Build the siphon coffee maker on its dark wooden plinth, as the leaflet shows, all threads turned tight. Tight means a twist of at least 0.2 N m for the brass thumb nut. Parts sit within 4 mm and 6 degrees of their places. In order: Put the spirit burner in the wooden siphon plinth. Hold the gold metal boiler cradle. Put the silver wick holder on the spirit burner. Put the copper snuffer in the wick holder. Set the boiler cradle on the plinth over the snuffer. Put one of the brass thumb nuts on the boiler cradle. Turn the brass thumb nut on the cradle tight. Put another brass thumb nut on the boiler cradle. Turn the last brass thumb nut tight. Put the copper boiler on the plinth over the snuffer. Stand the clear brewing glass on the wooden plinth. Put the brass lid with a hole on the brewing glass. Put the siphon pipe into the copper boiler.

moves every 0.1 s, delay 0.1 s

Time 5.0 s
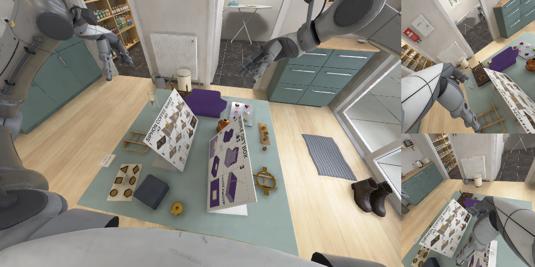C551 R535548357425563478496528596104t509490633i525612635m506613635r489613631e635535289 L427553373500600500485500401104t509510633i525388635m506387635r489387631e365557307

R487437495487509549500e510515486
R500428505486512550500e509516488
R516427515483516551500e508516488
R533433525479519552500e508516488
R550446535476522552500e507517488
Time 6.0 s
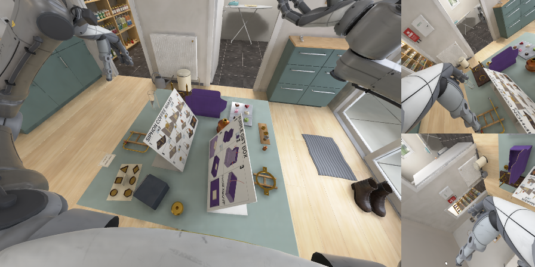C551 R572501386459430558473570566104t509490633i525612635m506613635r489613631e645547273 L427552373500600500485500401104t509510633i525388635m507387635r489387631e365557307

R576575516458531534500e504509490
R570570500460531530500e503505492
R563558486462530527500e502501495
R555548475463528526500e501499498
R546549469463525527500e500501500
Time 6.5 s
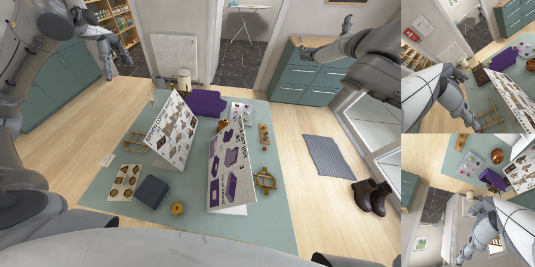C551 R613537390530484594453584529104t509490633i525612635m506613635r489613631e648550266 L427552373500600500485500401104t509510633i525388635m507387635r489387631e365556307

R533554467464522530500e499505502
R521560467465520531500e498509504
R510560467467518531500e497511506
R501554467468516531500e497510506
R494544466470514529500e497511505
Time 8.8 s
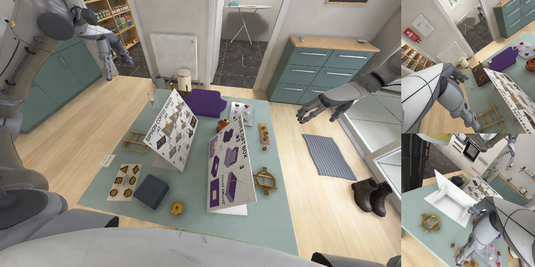C551 R614590344500600500400500505104t509490633i525612635m506613635r489613631e648560263 L427552373500600500485500401104t509510633i525388635m507387635r489387631e365556307

hold
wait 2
Lr500505501
Lr499529498
Li501500500r499563474
Lr500560447
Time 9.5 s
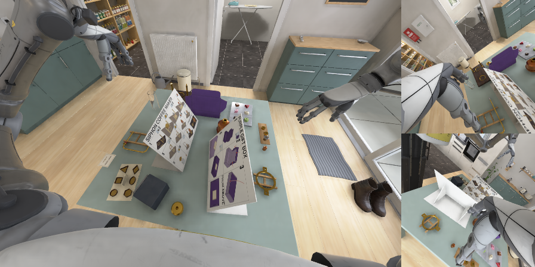C551 R614589344500600500400500505104t509490633i525612635m506613635r489613631e648560263 L427552373500600500485500401104t509510633i525388635m507387635r488398632e365556307

Lr506533450
Lr502505471
Lr500501491
Lr500500494
hold
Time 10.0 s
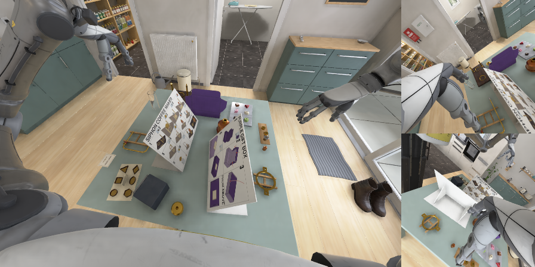C551 R614589344500600500400500505104t509490633i525612635m506613635r489613631e648560263 L427552373500600500485500401104t509510633i526388635m507387635r490456575e365556307

Rr500495501
Rr499471498
Ri501500500r499437474
Rr501440447
Rr505469448
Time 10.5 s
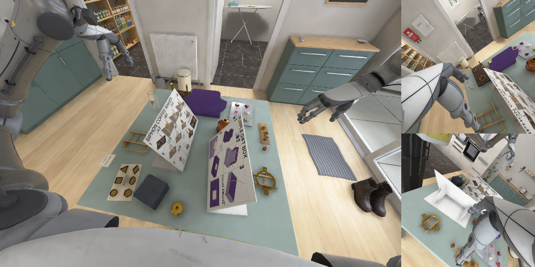C551 R614589344500600500400500505104t509490633i525612635m506613635r484576626e648560263 L427552373500600500485500401104t509510633i526388635m507387635r490457571e365556307

Rr502493472
Rr500498493
Rr500499495
B499499501
B495496506
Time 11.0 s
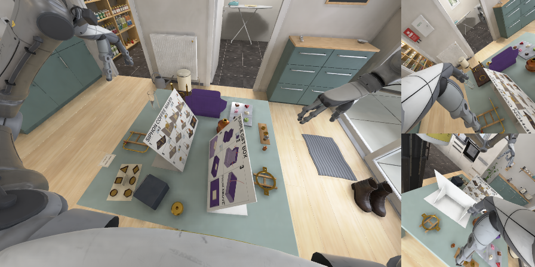C551 R614589344500600500400500505104t509490633i526612635m506613635r490542575e648560263 L427552373500600500485500401104t509510633i526388635m507387635r490457571e365556307

B488491514
B481485522
B474480530
B468474537
R501499497 B462469544
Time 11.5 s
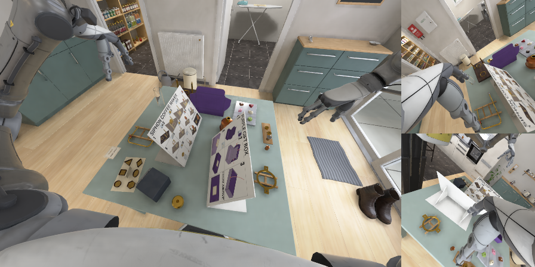C551 R614589343500600500400500505104t509490633i526612635m506613635r489543572e648559261 L427553372500600500485500401104t509510633i526388635m507387635r490457571e365556306

B457465550
B454462555
B451459559
B448456563
B446454565
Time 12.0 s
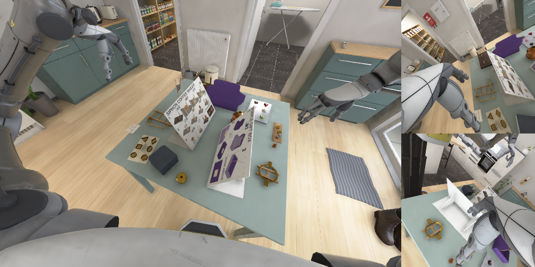C551 R614589343500600500400500505104t509490633i526612635m506613635r489543572e648560262 L427552372500600500485500401104t509510633i526388635m507387635r490457571e366556307

B445454565
B445454565
B446455564
B448457562
B451459558
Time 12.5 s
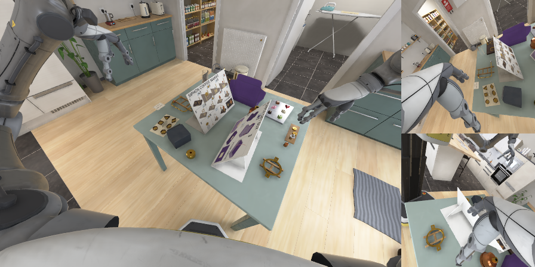C551 R614589344500600500400500505104t509490633i526612635m506613635r489543572e648560263 L427552373500600500485500401104t509510633i526388635m507387635r490457571e366556308

B455462554
B460466549
R500500500 B464471543
B469476535
B476481527
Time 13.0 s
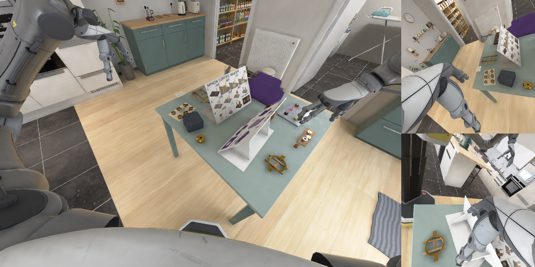C550 R613589344500600500400500504104t509490633i526612635m506613635r489543572e647560264 L427552373500600500485500401104t509510633i526388635m506387635r490457571e365556308

B483486520
B490492512
hold
hold
hold
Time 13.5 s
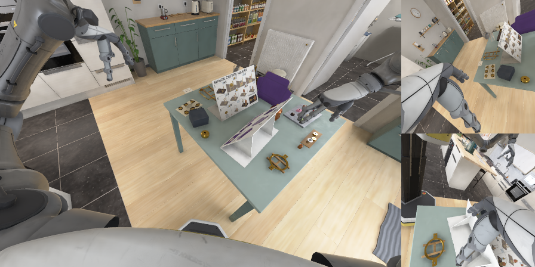C550 R613589344500600500400500505104t509490633i526612635m506613635r489543572e647560264 L427552373500600500485500401104t509510633i526388635m507387635r490457571e365557308

hold
hold
hold
hold
hold
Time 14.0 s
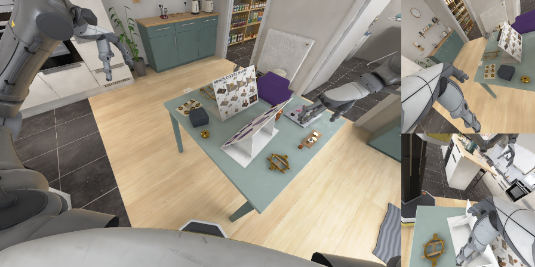C551 R614589344500600500400500505104t509490633i526612635m506613635r489543572e648560263 L427552373500600500485500401104t509510633i526388635m507387635r490457571e365556307

R499507499 L505507501t500497501i500502501m500501500e500497500
R499517498 L511515502t501494501i500505501m500505500e499496499
R500530497 L519525504t501491501i500508501m500508500e504506504
R500540498 L526533507t502490500i500508499m500510500
R501548498 L531539509t502491499i500503498m500510500
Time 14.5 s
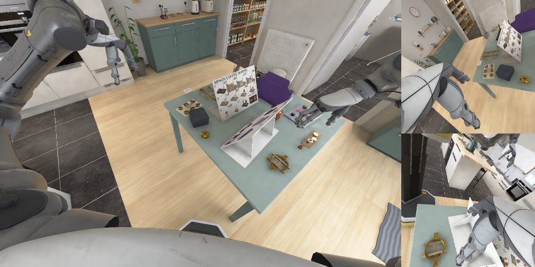C551 R614596343500600500400500505104t509490633i526612635m506613635r489543572e648563262 L432559374500600500485500401094t510504634i525396637m506392635r490457571e365556307

R500551498 L533542510t500498500i500502498m500505500
R500551498 L533543509t500498500i500500499m500505500
R499550497 L533543509t500498500i500504500
R499550497 L532542509
R500551497 L532542509t500495500m500503500
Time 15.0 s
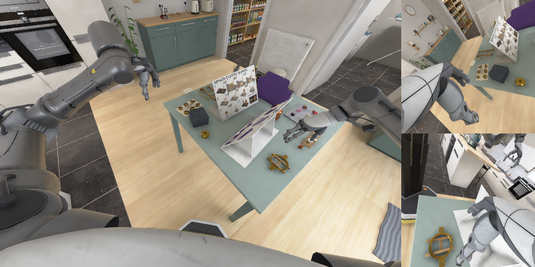C551 R614623343500600500400500504104t509490633i526612635m506613635r489543572e645576259 L449581379500600499485499401078t511495634i525401635m506403635r490457571e375570315

R499551498 L532543509t501484500i500507500m500509499r500500497
R499550498 L532543509t500499500i500501500m500501500r499500500
R499547498 L532543509t499505500m500497500r500500501
R500541498 L532542509
R500530498501500500500 L532542509e531529504
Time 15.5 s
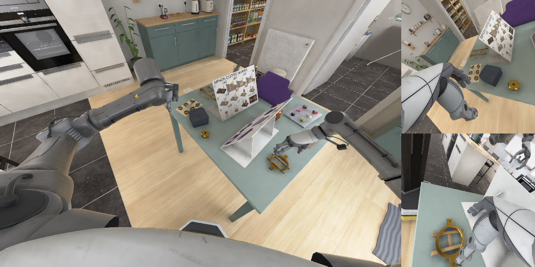C551 R614650342500600500400500505104t509490633i526612635m506613635r489543572e639589259 L466604385500600499485499401068t512490634i525406636m506406635r489457571e389585320

R499519498e495507504 L531543509e533530502
R499508498 L531544509
L531543510
L531542510
L530542509
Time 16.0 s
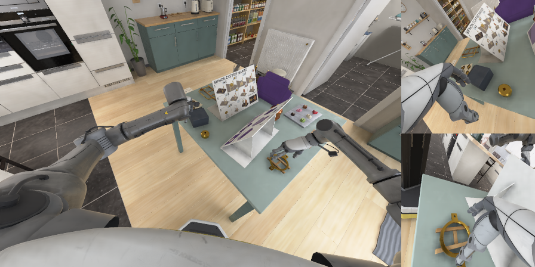C551 R614660342499600500400499504104t509490633i526612635m506613635r489543572e637592259 L483627390500600499485499401074t511494634i525405636m506404635r490456572e405599321

L530543509
L530544510
L527541509e531511500
L523537508e527508500
L516529505
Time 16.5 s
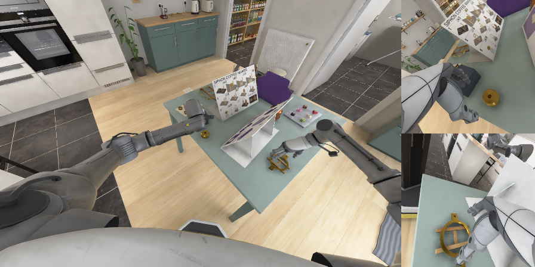C551 R613660342499600500400499504104t509490633i526612635m506613635r489543572e637592259 L500650395499600499485499401074t511494634i525405636m506404635r490456572e422607321

L508519503
L502509501
hold
hold
hold
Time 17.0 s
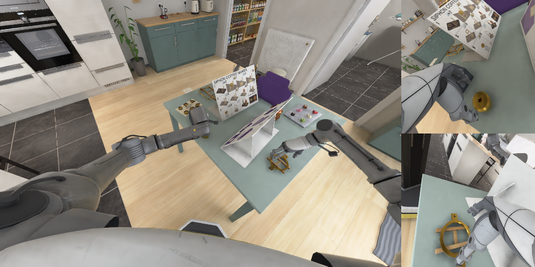C551 R613660342499600500400499504104t509490633i526612635m506613635r489543572e637592259 L505659397500600500485500401074t511494634i525405636m506404635r490456572e428609320

hold
hold
L497498499
hold
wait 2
L501505498i500501500m500502501
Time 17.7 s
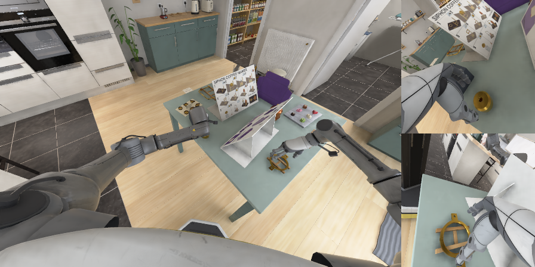C551 R613660342499600500400499504104t509490633i526612635m506613635r489543572e637592259 L505659397500600500485500401074t511494634i525405636m506404635r490456572e428609320

L502512498t501496500i500504500m500505500
L502518497500501500500
L502520497i500504500m500504500
L501520498t500501500i500499500m501500500
L500518498t500493500i500503500m500504500r500500499
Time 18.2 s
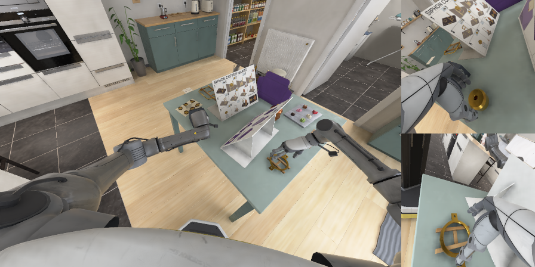C551 R613660342499600500400499504104t509490633i526612635m506613635r489543572e637592259 L506666396500600500484500401066t512490634i525409636m506409635r490456572e430612318

L499515499t500500499i500501500m500501500r499500500
L499511499t500499500i500501500m500501500
L499506499t500501500m500499500
hold
Lr501500500
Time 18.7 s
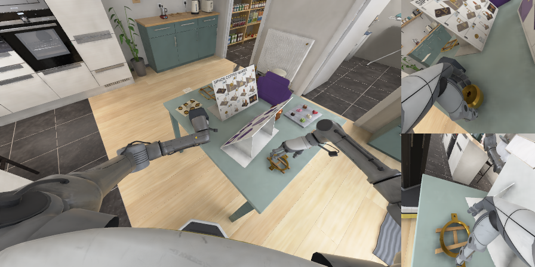C551 R613660342499600500400499505104t509490633i526612635m506613635r489543572e637592259 L506673396500600500484500401062t512489634i525410636m507411635r489456571e432614316

Lt500498500i500501500m500502500
Lt501495500i500505500m500505500
hold
Lt501496500i500505500m500505500
Lt500501500i500501500m500501500
Lt500490499i500505499m500504499r500500499
Lt502478497i499510499m500509498r500500497
Lt502470494i499514498m500513497
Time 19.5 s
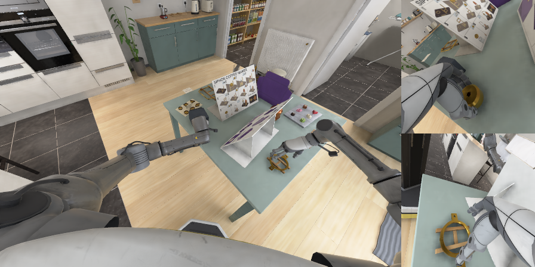C551 R613660342499600500400499504104t509490633i526612635m506613635r489543572e637592259 L506674396500600500484500401053t513484634i526415635m507416635r490456571e432614316

Lt502472494r500500497
Lt502471493i498516497m500515496r500500497
Lt502471493r500500497
Lt502471493r500500497
Lt502471493r500500497
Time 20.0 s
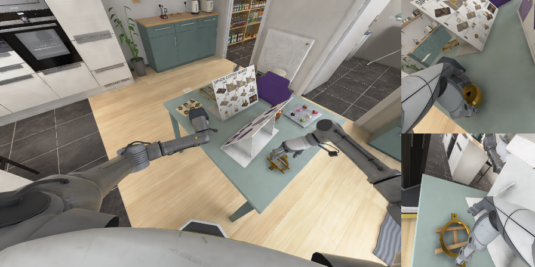C551 R613660342499600500400499504104t509490633i526612635m506613635r489543572e637592259 L506674396500600500484500401050t513482634i526415635m507417635r490456566e432614316

R499500499 Lt502471493r500499497
R500505499 Lt502471493r500499497
R500512499 Lt502471493
R500517499 Lt502471493r499499498
R500519499 Lt502471493
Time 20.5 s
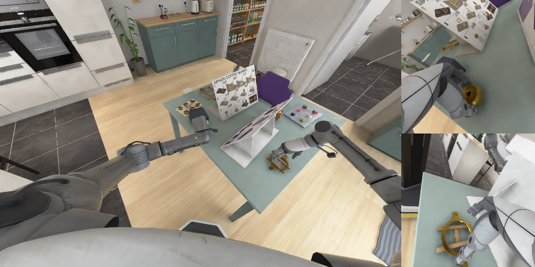C551 R614664342499600500400499504104t509490633i526612635m506613635r489543572e636593259 L506674396500600500484500401050t513482634i526415635m507417635r490455561e432614316

R500518499500500500500 Lt502471493r500498499
R499517499 Lt502471493
R498514499 Lt502471493r500499500
R499511499 Lt502471493
R499506499 Lt502471493
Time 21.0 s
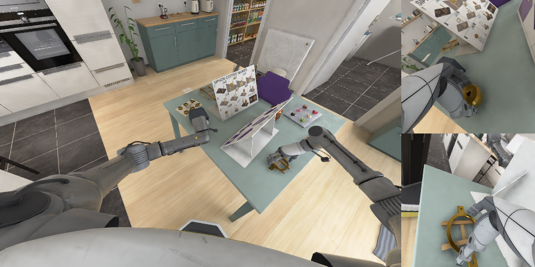C551 R614673342499600500400499505104t509490633i526612635m506613635r489543572e633598261 L506674396500600500484500401050t513482634i526415635m507417635r489453560e432614316

Lt502471493
Lt502471493
Rt501504501i500498501m500498500 Lt502471493
Rt501507501i500494501m500495500 Lt502471493
Ri500495500 Lt502471493
Rt500499500i500503499m500495500 Lt502471493
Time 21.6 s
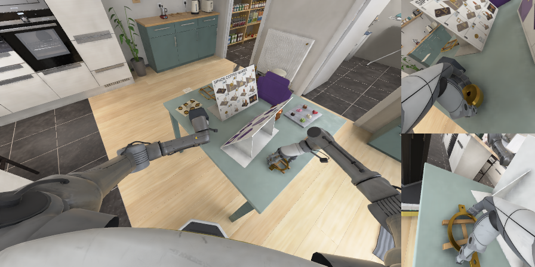C551 R614674342499600500400499504101t509493634i526610636m506610635r489543572e632598262 L506674396500600500484500401050t513482634i526415635m507417635r489453560e432614316

Rt500500501m500495500 Lt502471493
Rt500507501i500502499m500499500 Lt502471493
Rt501519503i500496501m500495501r500501497 Lt502471493
Rt501528503i499491502m500490501r500500497 Lt502471493
Rt501529502i499491502m500487500r500500497 Lt502471493
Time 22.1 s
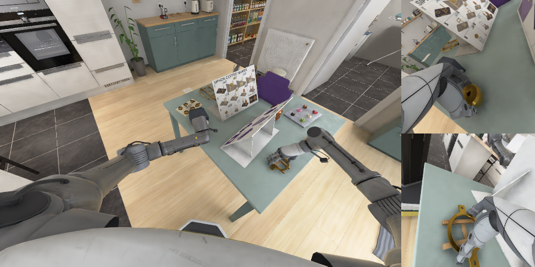C551 R614674342499600500400499505099t509493634i526608636m506608635r489543571e632598262 L506674396500600500484500401050t513482634i526415635m507417635r489453560e432614316

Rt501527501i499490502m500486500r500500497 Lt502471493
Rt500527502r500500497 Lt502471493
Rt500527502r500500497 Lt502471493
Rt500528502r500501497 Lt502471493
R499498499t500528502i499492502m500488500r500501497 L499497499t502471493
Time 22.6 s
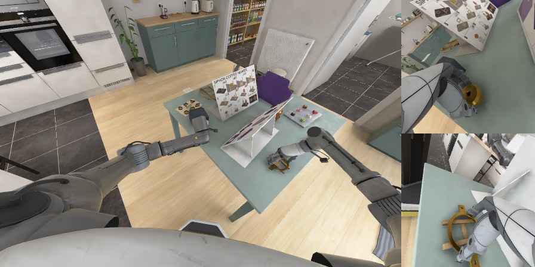C551 R614674342499600500400499504097t509494634i526607636m506607636r489543566e632598262 L506674396500600500484500401050t513482634i526415635m507417635r489453560e432614316

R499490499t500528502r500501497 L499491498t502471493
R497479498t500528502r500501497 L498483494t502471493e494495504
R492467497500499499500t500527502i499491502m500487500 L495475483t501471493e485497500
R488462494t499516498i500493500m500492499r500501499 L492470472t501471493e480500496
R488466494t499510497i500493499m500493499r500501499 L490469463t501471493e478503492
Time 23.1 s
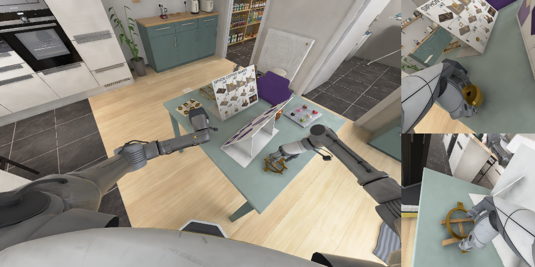C551 R613667341500600500400500504063t513518636i525599638m506596636r489545561e635595259 L505668393500600500484500401050t513482634i526415635m507417635r489453560e428613316

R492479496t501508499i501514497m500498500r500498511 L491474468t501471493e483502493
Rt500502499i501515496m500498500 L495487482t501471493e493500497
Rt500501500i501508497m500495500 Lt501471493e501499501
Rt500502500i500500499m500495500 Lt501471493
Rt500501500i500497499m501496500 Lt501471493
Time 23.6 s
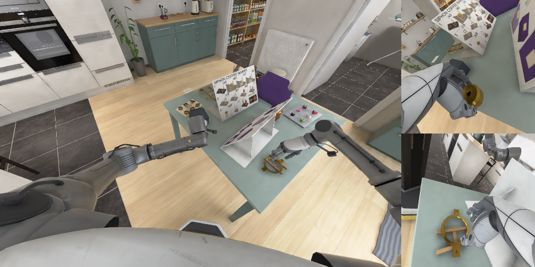C551 R610658340500600500400500504053t515528634i526606636m506589635r489543571e638592258 L503658382500600500484500401050t513482634i526415635m507417635r489453560e421615313

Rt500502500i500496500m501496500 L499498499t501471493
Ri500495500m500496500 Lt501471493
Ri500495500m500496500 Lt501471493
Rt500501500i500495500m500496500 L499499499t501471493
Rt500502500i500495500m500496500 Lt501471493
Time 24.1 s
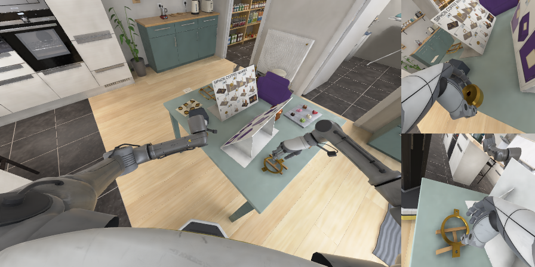C551 R610658340500600500400500504044t515530634i526599635m507582635r489543572e638592258 L503658382500600500484500401050t513482634i526415635m507417635r489453560e421614313

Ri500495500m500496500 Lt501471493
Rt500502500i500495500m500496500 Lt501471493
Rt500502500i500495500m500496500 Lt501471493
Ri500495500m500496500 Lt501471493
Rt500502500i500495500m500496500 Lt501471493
